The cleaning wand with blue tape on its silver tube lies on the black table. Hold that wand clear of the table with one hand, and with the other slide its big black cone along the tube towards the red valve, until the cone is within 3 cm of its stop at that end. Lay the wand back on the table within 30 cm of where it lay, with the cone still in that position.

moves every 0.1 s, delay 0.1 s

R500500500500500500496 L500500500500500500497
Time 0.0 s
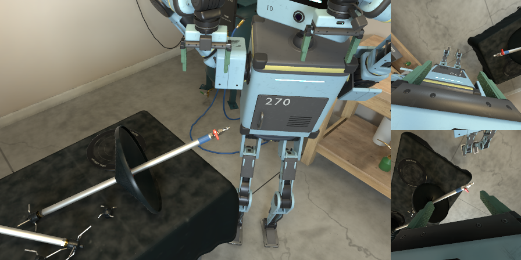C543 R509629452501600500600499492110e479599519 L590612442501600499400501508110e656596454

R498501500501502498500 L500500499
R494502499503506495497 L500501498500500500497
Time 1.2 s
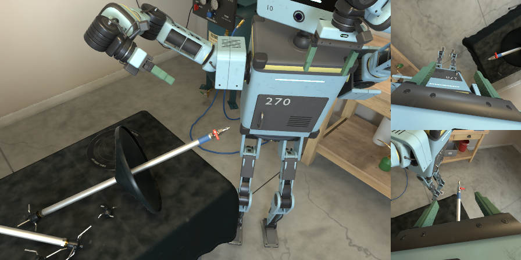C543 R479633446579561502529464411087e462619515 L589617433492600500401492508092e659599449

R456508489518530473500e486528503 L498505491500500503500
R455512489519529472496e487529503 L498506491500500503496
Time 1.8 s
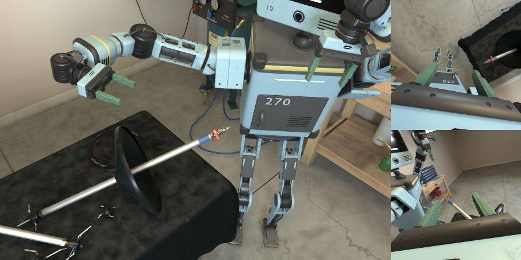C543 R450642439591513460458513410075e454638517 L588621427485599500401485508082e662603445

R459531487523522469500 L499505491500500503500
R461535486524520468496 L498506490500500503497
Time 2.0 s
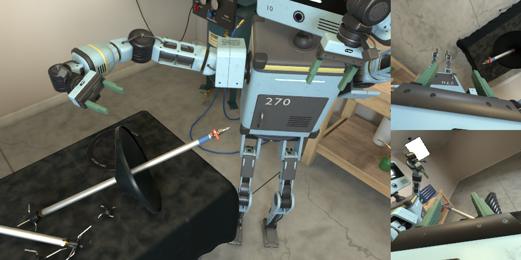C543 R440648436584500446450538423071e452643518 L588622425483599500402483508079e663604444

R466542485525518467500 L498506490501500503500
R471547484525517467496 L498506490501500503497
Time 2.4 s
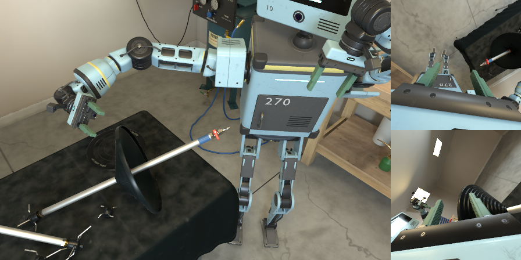C543 R426667430563488423465584458063e451651518 L587625421478598501403478508073e663607442

R492562488526512468500 L499505491500500503500
R499565489526511470500 L499506490500500503500
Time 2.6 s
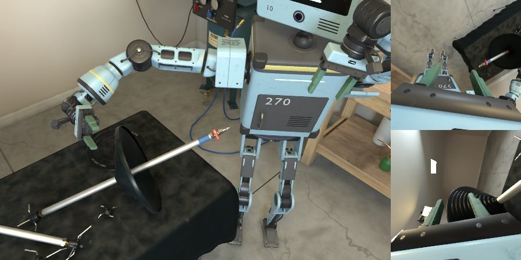C543 R423680427552490415484596479060e451653517 L587625419476597502403476508070e664608441

R505562492524509474500 L499506491500500503500
R509555495520508478500 L499505492500500503500
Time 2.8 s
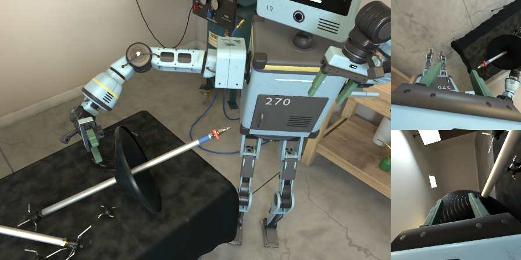C543 R424694425544496410505600498060e450655517 L586627417474597502404474508070e665609440

R509541498516506484500 L499503494500500502500
R507528499511503489500 L499502496
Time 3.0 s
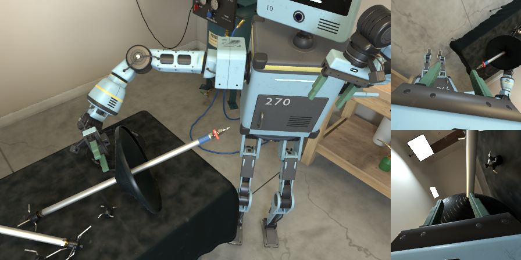C543 R426705425539502408521597511060e450657517 L586628415472596502404472508070e666610439

R504514499506501495500 L499501498500500501500
R502506500
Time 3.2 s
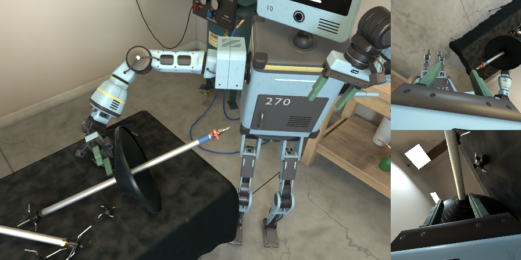C543 R427709424538505407527595516060e450658517 L586628414472596502404472508070e666611438

R500500500500500500500
hold
R500500500500500500491
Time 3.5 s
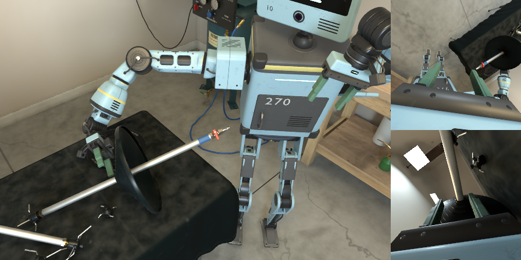C543 R427711424537506407528594518060e450658517 L586628414471596502405471508070e666611438

R501501497
R504503493500500500490
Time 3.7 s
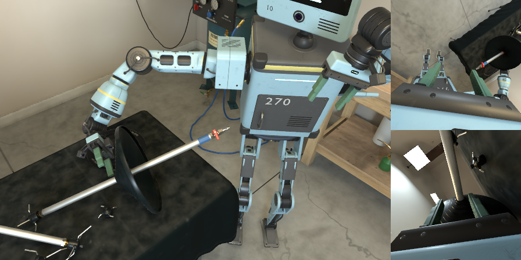C543 R427711424537506407528594517052e450658517 L586628414471596502405471508070e666611438

R508505487
R511506480500500500494
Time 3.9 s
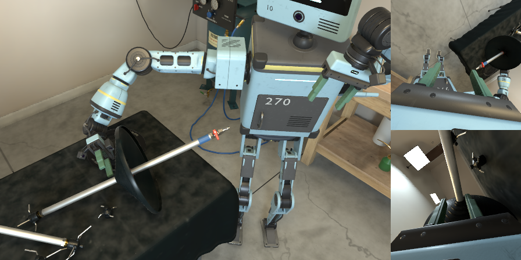C543 R428711423537506407529594518042e450659517 L586628414471596502405471508070e666611438

R513505476
R513503476
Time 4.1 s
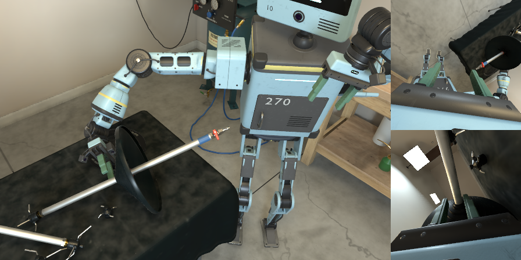C543 R430713419537506407528594518036e450662516 L586628414471596502405471508070e666611438

R511502481
R507501487
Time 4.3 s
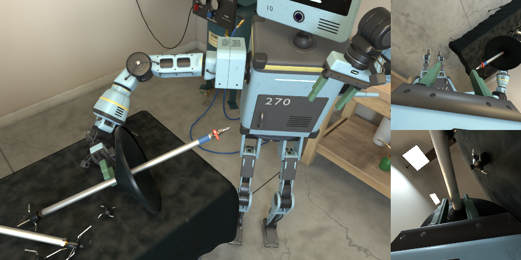C543 R433713414538506407529594518036e450665515 L586628414471596502405471508070e666611438

R504500493
hold
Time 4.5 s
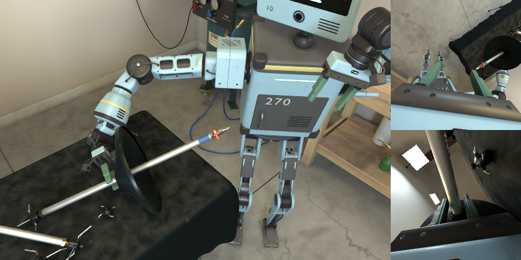C543 R435714411537506407528594518036e450667515 L586628414471596502405471508070e666611438

hold
R499500500500501500465
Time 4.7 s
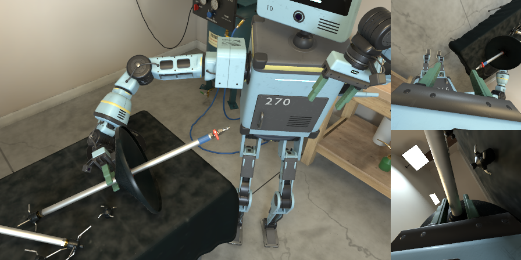C543 R436714410538506407529594518036e450667515 L586628414471596502405471508070e666611438

hold
R500500500
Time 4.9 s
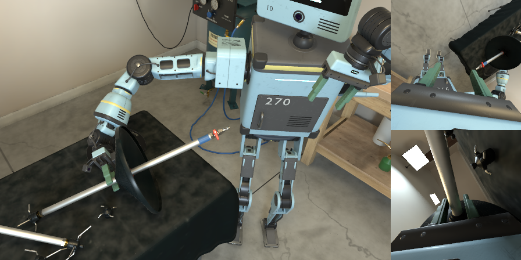C543 R435714410537506407529594517035e450667515 L586628414471596502405471508070e666611438

hold
hold
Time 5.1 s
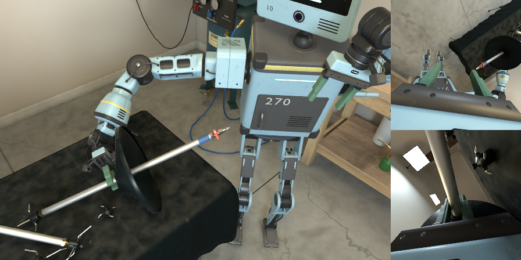C543 R435713410537506407529594517022e450667515 L586628414471596502405471508070e666611438

hold
R501498500 L499501499500499500500
R501494500499500501500 L496502498500498501500
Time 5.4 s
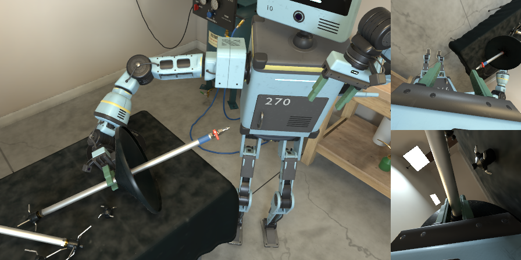C543 R435713410537506407529594517022e450667515 L586628414471596502405471508070e666611438

R502487500498500502500 L492504497500498502500e497498501
R504479499497500502500 L489505496499498502497e496499501
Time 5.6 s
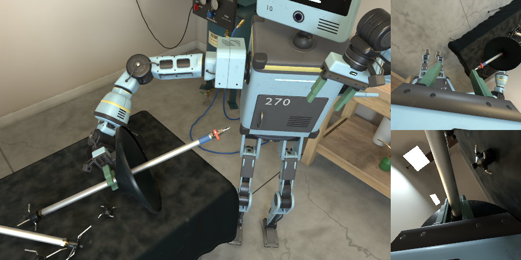C543 R435713410536506407528594517022e450666515 L584629414470595501405470507070e665611438

R510473497497500502500 L486505496499497503500
R517469495496501501500 L483507495499496504500
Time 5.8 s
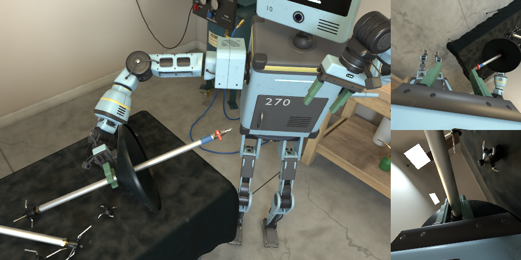C543 R436709409536505407525596515022e450663515 L582630413469595500405469505067e664611438

R525469494495501502500 L483509493499496504500
R531470492495500502500e502476502 L483508493499496504500
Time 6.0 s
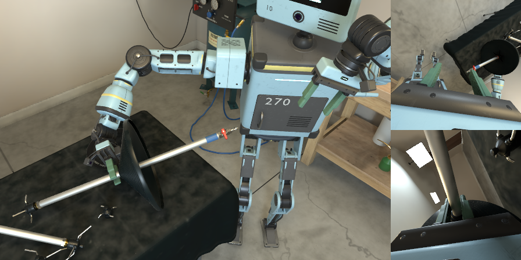C543 R440702408534503406523597511022e450658516 L578632411466594498406466502067e663612438

R539475490495500503500 L483508494500496504500
R545479489495500503500 L483508494500496504500
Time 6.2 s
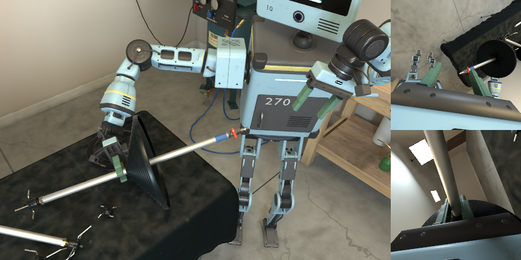C543 R447697406534500406520598507022e451653517 L574633410463593497407463500067e661612437

R549484488495500503500 L483508494499496504500
R550487487495500502500 L483507494499496504497
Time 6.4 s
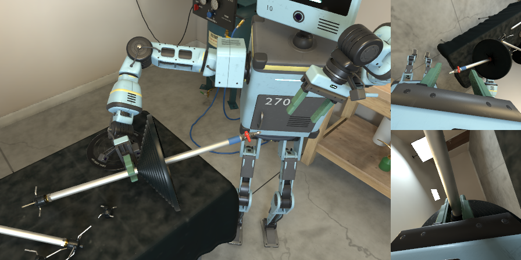C543 R455694404533499406516599504022e451650518 L571635409462592496408461498067e659613436

R552491487495500502500 L483507494499495504500
R553493487496500502500 L483508493499495504500
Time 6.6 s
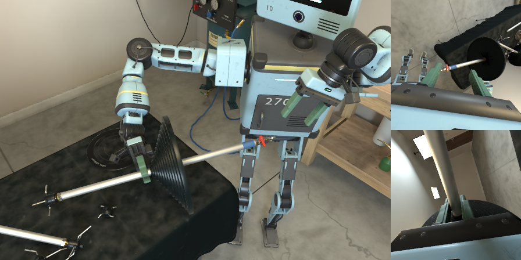C543 R468691400532496405512599500022e451652518 L566636407458591494409458494064e657614435

R554494487496500501500 L483508494499496504500
R554495486496500501500 L483507493499496504500
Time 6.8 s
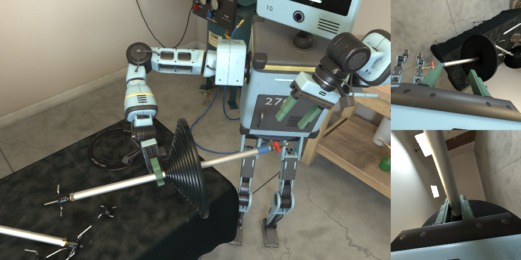C543 R479690397532494405509600497022e450656518 L562638406456590492411456491064e655615435

R553496486496500501500 L483507494499496504500
R551496487496500501500 L483507494499496504500
